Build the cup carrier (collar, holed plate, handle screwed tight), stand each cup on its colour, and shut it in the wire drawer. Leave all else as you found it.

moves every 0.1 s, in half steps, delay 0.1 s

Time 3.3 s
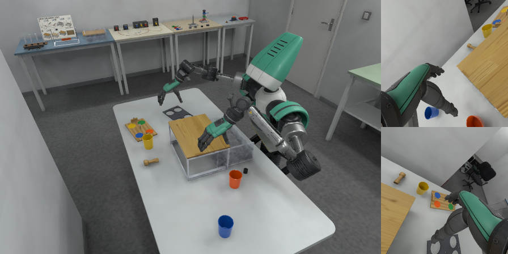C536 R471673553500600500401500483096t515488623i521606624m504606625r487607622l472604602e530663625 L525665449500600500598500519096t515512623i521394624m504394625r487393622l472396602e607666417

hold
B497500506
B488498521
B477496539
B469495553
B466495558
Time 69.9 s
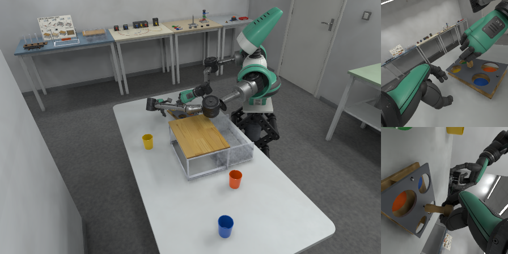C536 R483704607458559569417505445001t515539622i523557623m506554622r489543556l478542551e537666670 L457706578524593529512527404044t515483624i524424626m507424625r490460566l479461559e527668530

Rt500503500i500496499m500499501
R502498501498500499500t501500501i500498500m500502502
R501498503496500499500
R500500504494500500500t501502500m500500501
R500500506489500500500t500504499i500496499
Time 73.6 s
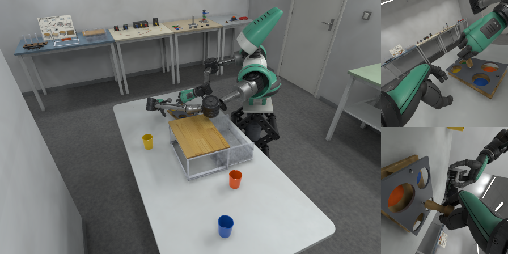C536 R482703610455554571417503445001t514538623i523556624m506553623r489543556l478542551e537669672 L457706578524593529512527404044t515483624i524424626m507424625r490460566l479461559e527668530

hold
R500500500502500501500
R501502503504500501500
hold
hold
hold
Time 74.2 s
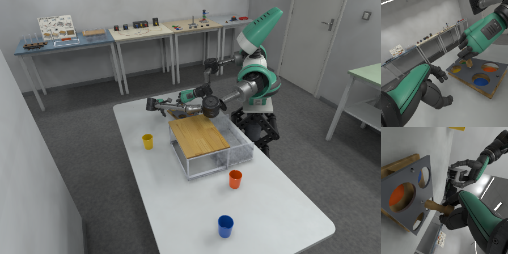C536 R482703610454552572417503445001t514538623i523556624m506553623r489543556l478542551e537669672 L457706578524593529512527404044t515483624i524424626m507424625r490460566l479461559e527668530

R501500503
hold
R501500503
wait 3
R501498498
R500498496
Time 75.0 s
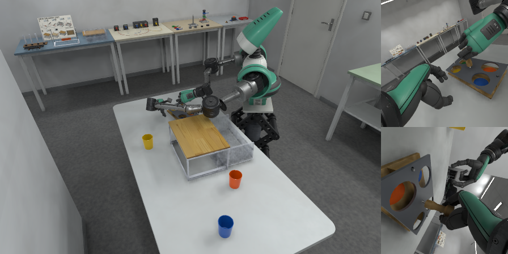C536 R482704610455552572417503445001t514538623i523556624m506553623r489543556l478542551e537669672 L457706578524593529512527404044t515483624i524424626m507424625r490460566l479461559e527668530

hold
hold
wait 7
R501500503
R501502503
R500504500
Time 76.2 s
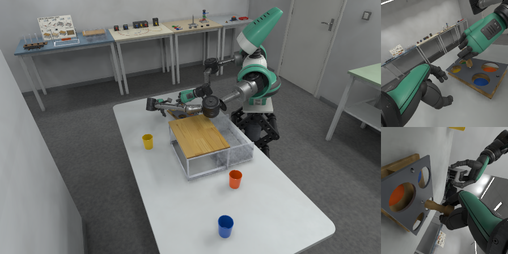C536 R482704610455552572417503445001t514538623i523556624m506553623r489543556l478542551e537669672 L457706578524593529512527404044t515483624i524424626m507424625r490460566l479461559e527668530

R501504498
R501504498e504514500
R500504500
hold
hold
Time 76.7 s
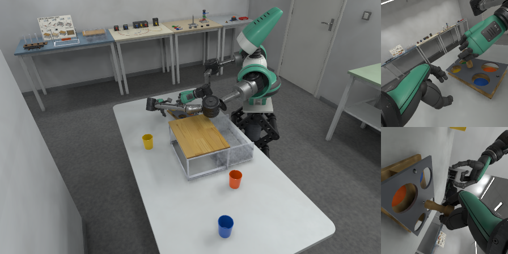C536 R482705610455552572417503445001t514538623i523556624m506553623r489543556l478542551e538671672 L457706578524593529512527404044t515483624i524424626m507424625r490460566l479461559e527668530

hold
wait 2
R502502501
R502506501
R500508500
R500506500
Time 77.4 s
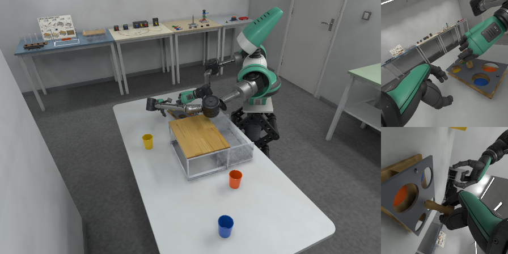C536 R482706610455552572417503445001t514538623i523556624m506553623r489543556l478542551e538671672 L457706578524593529512527404044t515483624i524424626m507424625r490460566l479461559e527668530

R500506500
R500504500
R500498500t500503499
hold
hold
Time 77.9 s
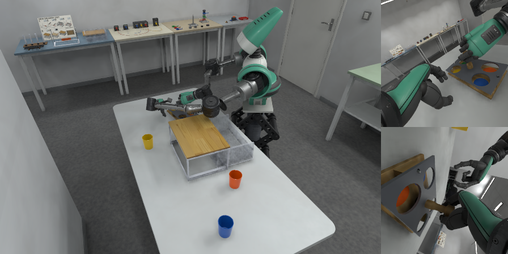C536 R482707610454552572417503445000t514539623i523555624m506553623r489543556l478542551e538672672 L457706578524593529512527404044t515483624i524424626m507424625r490460566l479461559e527668530

hold
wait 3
Le500488496
Le498478493
Le498474493
Le498474495
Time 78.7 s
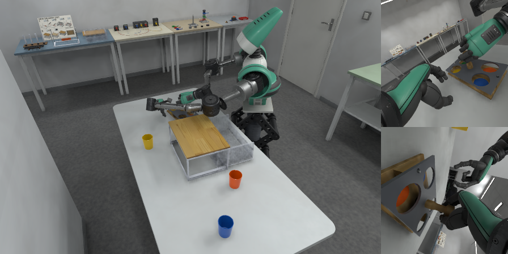C536 R482707610454552572417503445000t514539623i523555624m506553623r489543556l478542551e538672672 L457706578524593529512527404044t515483624i524424626m507424625r490460566l479461559e527665529

Rt500503499i500497499m500499500 Le497474497
Rt501505499m500498500 Le496474499
Rt501507498i499496498m500497499 Le498474499
Rt501508498i499495498 Le498476499
Rt500501500i499498500m500501501
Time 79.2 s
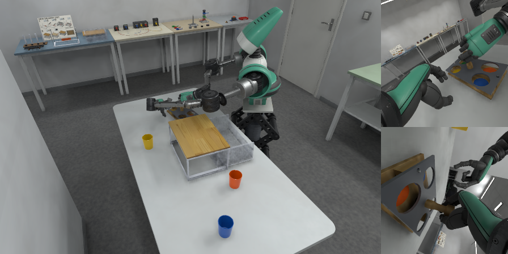C536 R482707610454552572417503445000t515541623i523555623m506551623r489543556l478542551e538671672 L457706578524593529512527405044t515483624i524424626m507424625r490460566l479461559e526658529

Rt500501500i500498500
hold
Ri499496499
Rt500503500i499496499m500499500
Ri499497499 Li500499500m500499500
R502496501t500501500i500499500m500500499
Rt500500499i500501500m500501500 L502498501
Rt500499499i500501500m500502500
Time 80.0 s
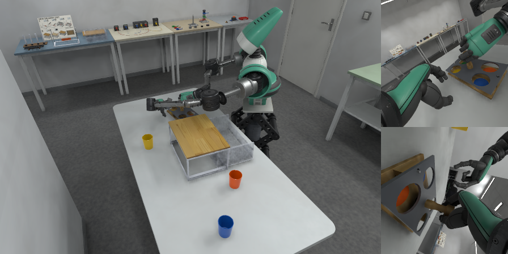C536 R482706610455552572417503445002t514538624i523557625m506552623r489543556l478542551e538671672 L457706578524593529512527405045t515483624i524423626m507423625r490460566l479461559e526657529

Rt500499500i500502500m500503501 Le500508500
Rt500497500i500502500m500504501 L500498500
Rt500494501i500506500m500508501r500499501l500499501
Rt501488501i500514500m500514501 Le500508500
Rt501483501i500519500m500518501r500498506l501498505
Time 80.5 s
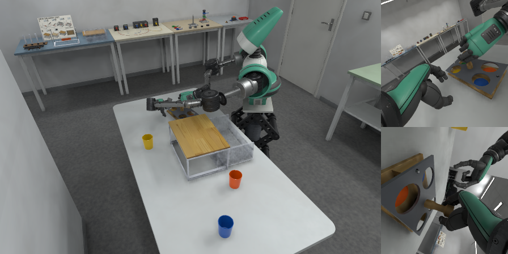C536 R482706610454552572417503445016t514532624i523564625m506561625r490542556l478541552e538671672 L457706578524593529512527405045t515483624i524423626m507423625r490460566l479461559e526659529

R500498500t501483500i500516500m500518500r500499504l501499503
R500494500i500508500r500499507l501499506 L500498500
R500480500m501506500
R500462500r500499505l501499504 L502498501498498499500
R502448501497498497500r500500502 L509496505497482497500
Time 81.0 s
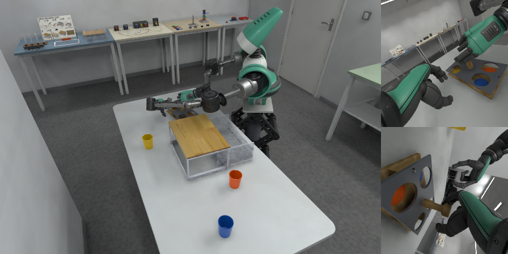C536 R482702610454552572417503445049t515515624i524579625m506579625r490541565l479539559e538670672 L457706578524593529513527404045t515483624i524423626m507423625r490460566l479461559e526659529

R500444504490494492500r500500501e494474521 L515492512495466496500
R494462515477486481500e495470554 L522488515491450495500
R488486527464478469500e503486582 L526482521490440492500
R481506538457474462500 L529480524490434492500
R478518541455474462500 L529480526490434492500
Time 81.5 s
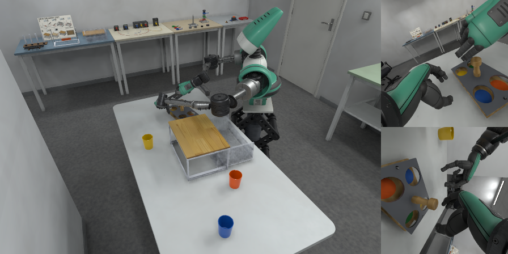C536 R479697615460579547428505430050t515514624i524580625m507579625r490541566l479539560e538666687 L463702583514594530560516422045t515483624i524423626m507423625r490460566l479461559e540654511

R478524541455474462500 L528482523492436493500
R479522539457474462500 L528482523492440493500
R477522538458476465500 L528482523492440493500
R475524538458476465500 L526484523490440492500
R474526539456476464500 L523484524490438492500
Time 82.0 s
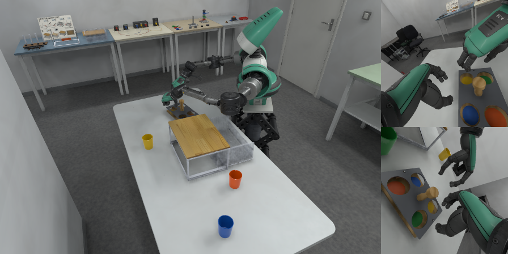C536 R475703622482598509445497416050t515514624i524580625m507579625r490541566l479539560e546675703 L469699588505596528591507460045t515483624i524423626m507423626r490460566l479461559e548648505

R474528541457474462500 L523482524488436491500
R475528538456474464500 L523480524488434491500
R477528534458476465500 L523480524490432492500e455472541
R481524529464480469500 L523482524490432492500e449464551
R485518522472484477500 L523484524488432491500
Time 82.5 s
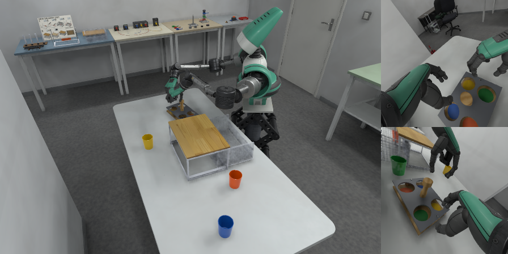C536 R470710630516594471460479411050t515514624i524580625m507579625r490541566l479539560e545680698 L475694595497598521598499518045t515483624i524423626m507423625r490460566l479461559e539641513

R492512514483490487500 L525482524486434491500
R498506506493496495500 L525482524487434489500e446458586
L525482524489432489500e453456589
L524482526488432491500
L523492524488436491500e465474594
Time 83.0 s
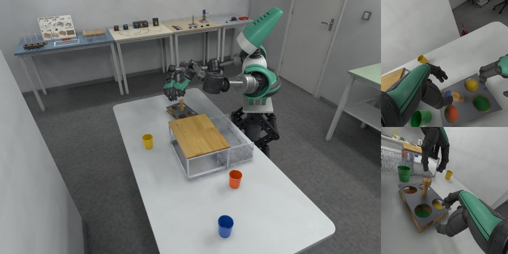C536 R469711632523590464463474411050t515514624i524580625m507579625r490541566l479539560e544680694 L481689601495600509570497572045t515483624i524423626m507423626r490460566l479461559e526632534

L520512520489438489500e477466590
L512524513491446490500e487464579
L504530506492460493500e493478559
L502524501495476496500e496490533
hold
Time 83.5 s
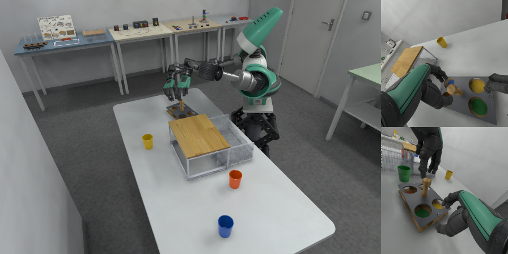C536 R469711632523591465463474411050t515514624i524580625m507579625r490541566l479539560e544680694 L484695603500600500534500594045t515483624i524423626m507423626r490460566l479461559e522626552

L500500500500498500500
hold
hold
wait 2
R503500499t500501500m500499500 L501502498i500501500m500501500
R509512488500498500500t500505500i500496500m500495500 L501516498
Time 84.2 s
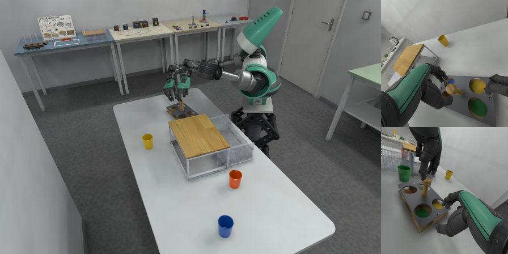C536 R469711632523591465463474411050t515514624i524580625m507579625r490541566l479539560e544680694 L484695603500600500533500594045t515483624i524423626m507423626r490460566l479461559e522625552

R516526480500496500500 L500528500
R513534483i500496500 L502532501
R505532493t500504499m500498499 L500526500
R501518498t500501500m500499500 L500516500
Rt500504500i500498500m500497500
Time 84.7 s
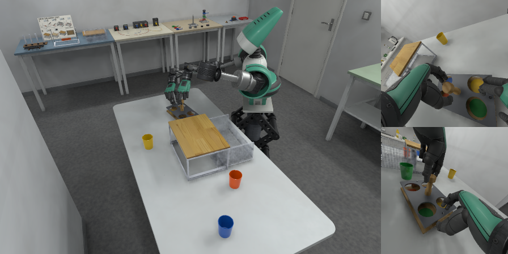C536 R471718629524591465465474410039t515521624i523575625m507574625r490541566l479539560e545683692 L484702603500600500533500594044t515483624i524424626m507424625r490460566l479461559e521629553

R502500501t500509499i500495500m499495499r500500497l500501498 L502500501502500501500
Rt500498500i500500501m500501500r500500501l500501500
Rr500500501 L500498500
R500502500i500502500m500504501l500500501
R500504500
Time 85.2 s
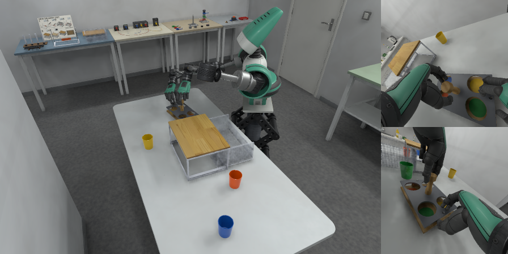C536 R472718629524591465465474410039t515520624i524574626m507574625r490541566l478539559e545683692 L484702603500600500533500594044t515483624i524424626m507424625r490460566l479461559e521629552

R500508500
Rm499502501
R501510498
Rm499502502
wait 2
R500510500 Lt500495500i500505500m500505500
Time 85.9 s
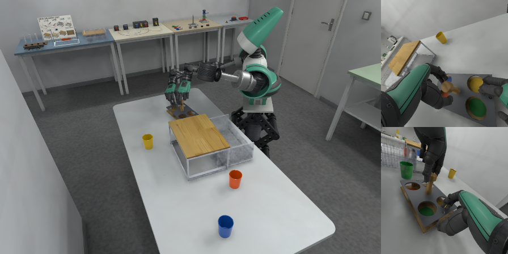C536 R472718629523590464465473410040t515519624i524574625m506574625r490541566l478539559e545683692 L484702603500600500533500594044t515483624i524424626m507424625r490460566l479461559e521629552

R500512500
Rm500503502 Lt500495500i500506500m500505500
Lt500496500i500506500m500506500
R500512500503500497500m499503503 L496500499500502500500t500496500i500506500m500505500
Lt500496500i500506500m500506500
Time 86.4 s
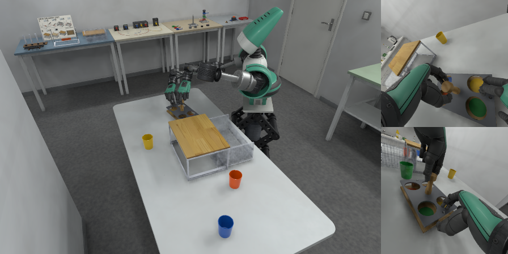C536 R471719629523590464465473410040t515519624i524574625m507575625r490541566l478539559e545683692 L484702603500600500534500594029t515477624i524432626m507433626r490460566l479461559e521629552

R501512498 L498500499501504498500t500496500i500501500m500506500
L498500499501508498500t500501500m500506500
L498502499500520500500t500498499i500504499m500501499
L498502499500536500500t500491498i499508498m499503498r500500499l500500499
L500502500500564500500t501484496i499510497m499505497r500500497l501500497e516486459
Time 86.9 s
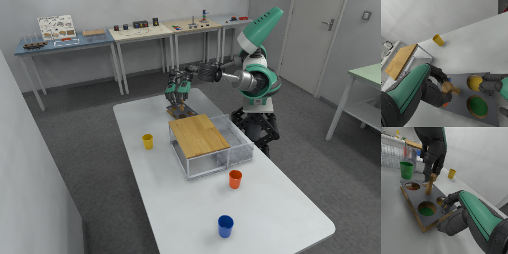C536 R471718629523590464465473410040t515519624i524574625m506574625r490541566l478539559e545683692 L484702603500600500548500588025t515475624i524433626m506437625r490460566l478461559e522628549

L498500499500590500500t501486497i499509498
L498500499500604500500t501486497i499510498m500506498r500500497l501499497e532492420
L500500500500606500500t501485496i498511497r500500497l501499497
L501500503500606500500t501484495i498513496m500508497e544512407
Rm499504502 L501500503503606499500t501484495r499500497l500500498e548520411
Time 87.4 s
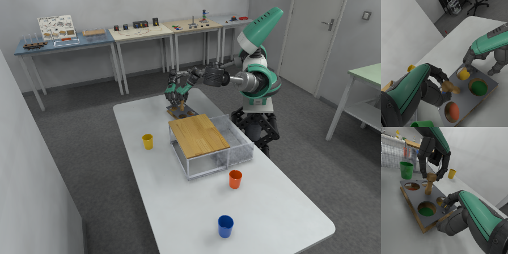C536 R471718629523590464465473410040t515519624i524574625m506574626r490541566l478539559e545683692 L484702603500600500600500507023t515473624i524433626m506437625r491460561l480460554e530627529

L501500503503606499500r499500497l500500498
L500500500502604501500l500500498e546524434
L500500500502594501500
L498500499503584499500r500499498l500499499
Rm498501501 L498498499501580498500
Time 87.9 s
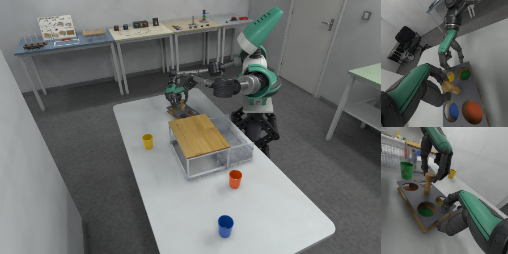C536 R472718629523590464465473410041t515519624i524574625m507577626r490541566l478539559e545684692 L484702603500600500570500428023t515473624i524433626m506437625r490459557l479459552e540633514

L498498499501578498500
L498498499503578499500r500498499l500499499
Rm499497500 L499498497503582499500
Rm499495500 L499498497501590498500
L500498500501598498500
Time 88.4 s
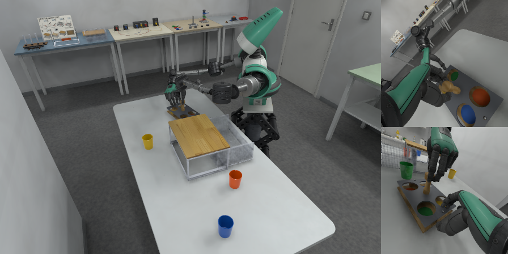C536 R471719629523590464465473410043t515519624i524574625m506579626r490541566l478539559e545684692 L484702603499600500500500400023t515473624i524433626m506437625r490458556l478458551e536641516

Rm499493499 L499498502501602498500e450516560
Rm499492499 L500498500500604500500
Rm499491499 L500498500500606500500
L500498500500608500500e450508592
R501514503m499491499 L500498500498606499500
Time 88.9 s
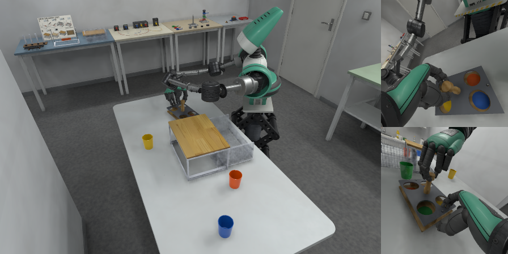C536 R471719628523590464465473410042t515519624i524574625m507578626r490541566l478539559e545683692 L484702603500600501418500443023t515473624i524434626m506437625r490458556l478458551e523645535

Rm499490499 L500498500497606501500e468498591
L500498500499606502500
R502512505m498489499 L498498499498586499500
L498498499498546499500e493494536
Rm499489498
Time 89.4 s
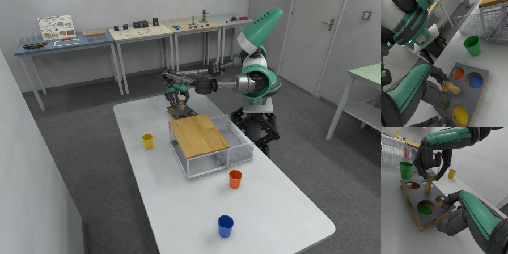C536 R471718628523590464465473410041t515519624i524574625m506576626r490541566l478539559e545684692 L484702603501600501400501507023t515474624i524434626m506438625r490458556l478458551e517645553

hold
R501514503
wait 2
L498498499500498500500t501490498i499507498m500504498
L498498499500490500500t500499500i500501500m500501500
L498498499500454500500t500501500i500499500m500499500
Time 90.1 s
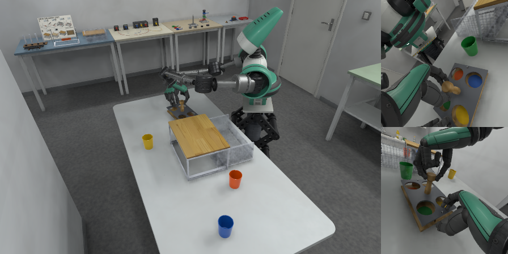C536 R471718628523590464465473410040t515519624i524574625m506574625r490541566l478539559e545683692 L484702603500600501400500506023t514474624i524434626m506438625r490458556l478458551e518645552

L500498500500414500500t500501500i500498500m500499500e516498435
L498500499500392500500t501502500i500498500m500498500
Rm499493500 L498500499501388498500t501502500i500497500m500497500
L500500500501390498500t501508500i500492500m500489500r500502502l500501501e542494405
L502500501503390499500t501510500i499491500m500488500r500502506l501502505
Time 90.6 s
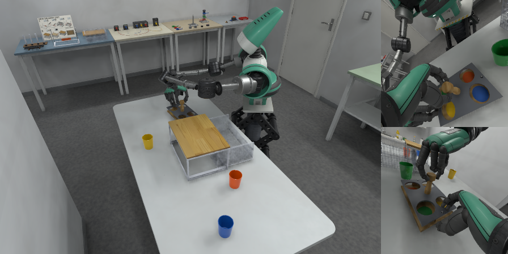C536 R471718628523590464465473410039t515519624i524574625m506573625r490541566l478539559e545683692 L484702603500600500427500432031t514478624i524430626m506434625r490458556l478458551e524645532

L501500503502388501500t501507500m500490500r500500505l500501504
Rm499494500 L500500500502390501500t500501500r500500503l500501503e557480423
Rm499495500 L500500500503398499500r500500502l501502503
L499500502503406499500r500500502e542464462
Rm500495500 L499500502502414501500r500500502l501501502
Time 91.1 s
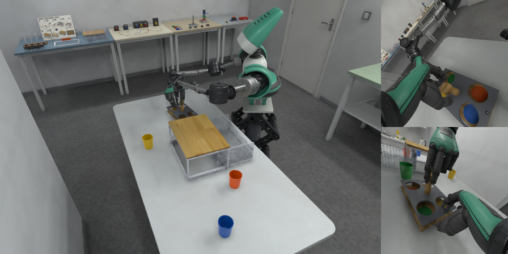C536 R471718628523590464465473410039t515519624i524574625m506573625r490541566l478539559e545684692 L484702603500600500515500401047t515485624i524422626m506422625r490459562l479461557e537639515

L499498502500420500500r500500502l500500501
Rm500496500 L502502501501424498500r500500502e510486495
L501502503500422500500r500500502l500499501e498512499
L497500501500416500500e489526502
L496500500500410500500r500501501l500499501
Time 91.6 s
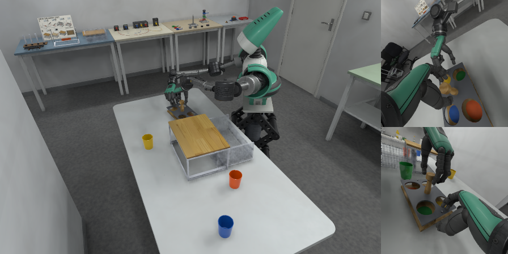C536 R471718629523590464465473410040t515519624i524574625m507573625r490541566l478539559e545683692 L485702603501600500582500443047t515484624i524422626m506422625r490459565l479461559e539637513

Rm499496500 L496500500500400500500l500500501
L497500503498392499500
Rm499497500 L497500503498390499500
L497500501498390499500e445484595
L498502499498388499500e453476602
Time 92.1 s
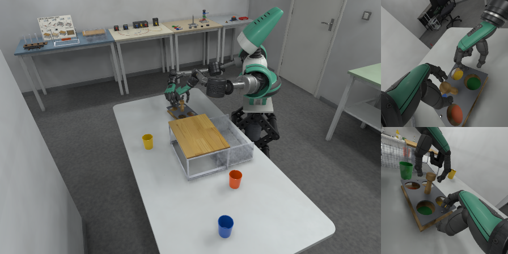C536 R471718629523590464465473410040t515519624i524574625m506574625r490541566l478539559e545683692 L484702603500600502597499524047t515484624i524422626m506422625r490460566l479461560e527635530

Rm499497500 L498500499496388499500
L499500502497390497500e467498592
L499500502499400497500e481482585
L500500500498438499500
Rm499497501 L500500500498478499500
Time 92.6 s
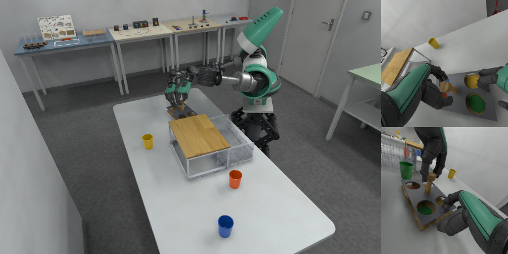C536 R471718629523590464465473410040t515519624i524574625m506574625r490541566l478539559e545683692 L484702603499600501537499593047t515484624i524422626m506422625r490460566l479461560e521631551

hold
hold
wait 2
L497502501
hold
hold
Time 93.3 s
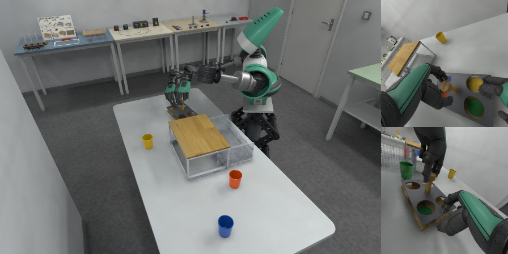C536 R471718629523590464465473410040t515519624i524574625m506574625r490541566l478539559e545683692 L484702603500600500534500594047t515484624i524422626m506422625r490460566l479461560e520631551

Li500501500m500501500
L500502496t500495500i500506500m500505500
L500502494
L500500494t500495500i500506500m500505500
Lt500496500i500506500m500505500
Rm499498501 Lt500496500i500506500m500505500
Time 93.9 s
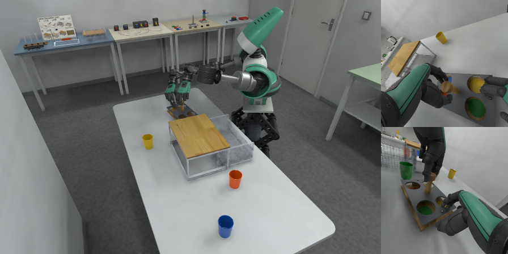C536 R471718629523590464465473410040t515519624i524574625m506574625r490541566l478539559e545683692 L484702602500600500534500594034t515479624i524430626m506429625r490460566l479461560e521631550

L497500501500502500500t500496500i500507500m500505500
L497500501500504500500t500496500i500504500m500505500
L497500501500508500500t500496500i500501499m500505500
L498502499500520500500t500501500m500505500e505490491
L498502499500536500500t500497499i500506499m500502499
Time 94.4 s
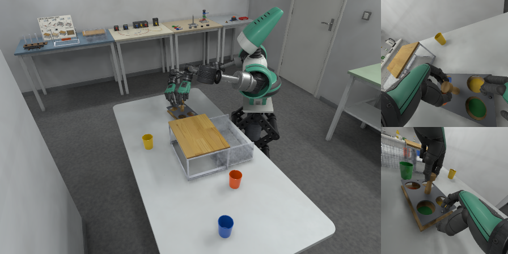C536 R471718629523590464465473410040t515519624i524574625m506574625r490541566l478539559e545683692 L484702602500600500544500590027t515476625i524433625m506436626r490460566l479461560e521630549

L496502499500564500500t501489497i499509498m500503498r500499498l500499498
L496500500500590500500t501484496i499511497m500505497r500500497l501500497e525488435
L496500500500602500500i499509498l501499497
L496500500500606500500t502484496i498510498m500506498r500500497l501499497e540502410
L497500501500606500500t502482495i498511497r500500497
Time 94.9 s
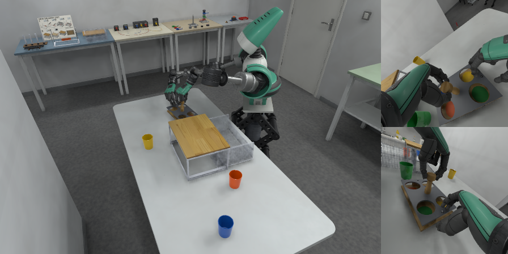C536 R471718629523590464465473410040t515519624i524574625m506574625r490541566l478539559e545683692 L484702602500600500597500526024t515475624i524435626m506436625r490460562l479460556e528629532

L497500501501606498500t502481495m500507498r500500497l500500498e550520412
L497500501503606499500t502481495r500500497l500500498
L497500503502604501500l500500498
L497500503502594501500r500499497l500499498e533516457
R501512503m500499501 L497500503500584500500
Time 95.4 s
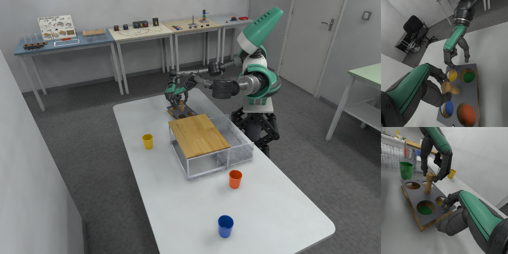C536 R471718629523590464465473410040t515519624i524574625m506574625r490541566l478539559e545683692 L483702602500600500580500439024t515474624i524435626m506437625r491459558l479459553e539634514

L497498503500580500500
R501514503 L497498503502578501500r499499499l500499499
L497498503502578501500
L497500503500584500500
L499500504500592500500m500506497r500499499l500500499
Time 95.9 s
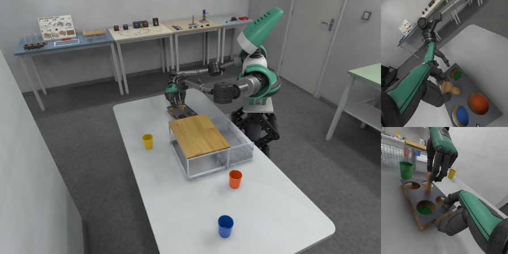C536 R471718629523591464465473410040t515519624i524574625m507574625r490541566l478539559e545683692 L483702602500600500526500404024t516475624i524435626m506437625r490458557l478458551e538640514

L499498504500598500500
L499498504500604500500e450522560
L500498504500606500500
L500498504500608500500e445508588
L501500503498608499500
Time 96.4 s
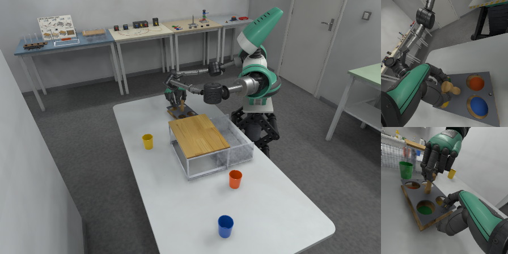C536 R471718629523590464465473410040t515519624i524574625m507574625r490541566l478539559e545683692 L483702603500600501438501421024t516474624i524435626m506437625r490458556l478458551e525646530

Rm499499500 L501500503498608499500e459498598
L501500503497608501500
L501498503497608501500
Rm499499501 L502500501497588501500e483496566
R502512501 L500498500496548500500
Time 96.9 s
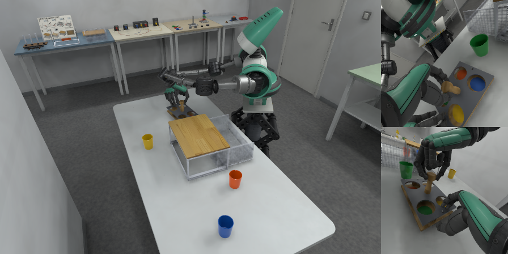C536 R471719629523590464465473410040t515519624i524574625m506575624r490541566l478539559e545683692 L484702603500600502400500501023t516474624i524434626m506437625r490458556l478458551e518646551

Rm499499502 L498498499
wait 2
R502514501 L498498499500500500500
Lt499490498i499507499m500503499
L497498501500498500500t500499500i500501500m500501500
L497498501500476500500t500501500i500499500m500499500
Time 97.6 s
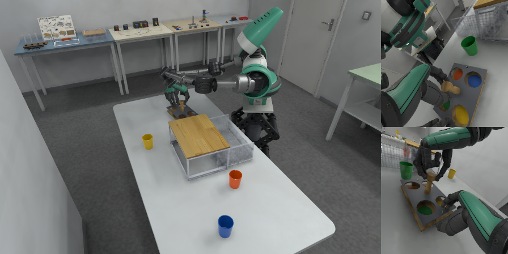C536 R471718629523590464465473410040t515519624i524574625m506574625r490541566l478539559e545683692 L484702603500600501400500508024t516474624i525434626m506436625r490458556l478458551e517646553

L496500500500436500500t500502500i500499500m500499500
L496500499500404500500i499499499m500498499e516502429
L496500499500392500500t500503500i500498500m500497500
L497500497501390498500t500506500i499492499m500492500r500502502l500501501e535496406
L497500497501388498500i499493500r500502506l501502505
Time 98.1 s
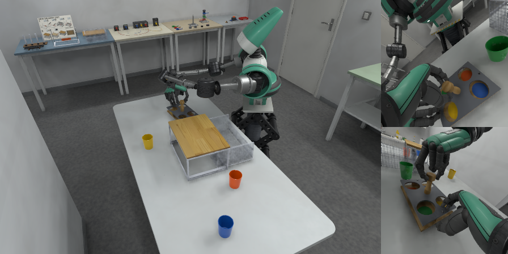C536 R471718629523590464465473410040t515519624i524574625m506574625r490541566l478539559e545683692 L484702604499600500419499441031t516477624i525431626m506433625r490458556l478458551e523646535

L497500497501388498500t499502500i499496499m500494500l500501504e552488408
L497500497502390501500l501502504
L497502497502392501500i500501500r500500502l501501504
Re501502496 L499500497502400501500r500500502l501501504e550476446
R502512501 L499500497502408501500r500500502
